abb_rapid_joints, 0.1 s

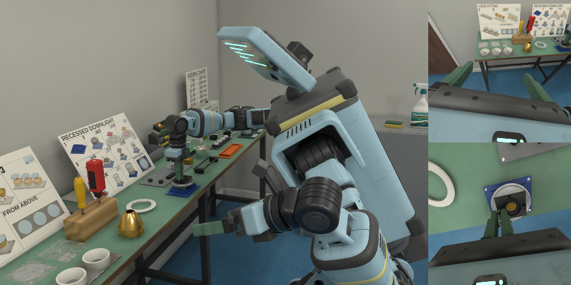R joints 103 36 -74 88 78 -97 -119, 568 -208 79, 0 0 -100, -20 -98 0, 8. L joints -5 37 91 130 -70 86 -35, 269 510 281, 88 -30 -38, -39 -90 -20, 110. Torso joints 391. Base. Camera 132 1167 647, 20 -94 -29, -98 -20 -3
T_ROB_R: MoveAbsJ [103.4,35.7,-73.9,87.7,77.6,-96.6,-119.0], vmax, fine, tool0;
T_ROB_R: g_MoveTo 8.0;
T_ROB_L: MoveAbsJ [-4.6,36.6,90.7,130.3,-70.3,85.8,-34.8], vmax, fine, tool0;
T_ROB_L: g_MoveTo 110.0;
Set_torso [390.8];
Set_base [0.0,0.0,0.0];

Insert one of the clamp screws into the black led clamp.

T_ROB_R: MoveAbsJ [103.2,35.7,-74.0,87.7,77.5,-96.4,-119.1], vmax, fine, tool0;
T_ROB_R: g_MoveTo 6.6;
Set_base [0.1,-0.1,0.0];
